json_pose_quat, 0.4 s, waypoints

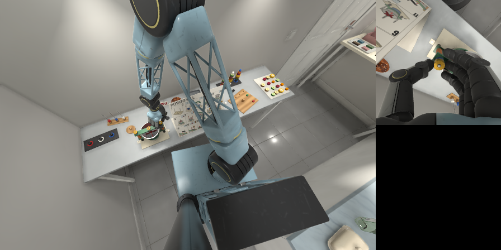R 467 287 182, 0 0 -100, -66 75 0, 23, tips 0 -22 175, 30 19 177, 0 24 178, -30 19 177. Base. Camera 2 190 983, 44 -10 -89, -22 -97 0
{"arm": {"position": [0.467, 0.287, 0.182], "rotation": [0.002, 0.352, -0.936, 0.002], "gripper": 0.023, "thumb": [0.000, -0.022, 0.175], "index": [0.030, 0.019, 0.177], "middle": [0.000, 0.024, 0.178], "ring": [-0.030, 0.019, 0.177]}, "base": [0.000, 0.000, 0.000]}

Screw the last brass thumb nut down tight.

{"arm": {"position": [0.465, 0.285, 0.182], "rotation": [0.002, -0.096, -0.995, -0.001], "gripper": 0.008, "thumb": [0.000, -0.012, 0.171], "index": [0.030, 0.015, 0.176], "middle": [0.000, 0.015, 0.176], "ring": [-0.030, 0.015, 0.176]}}
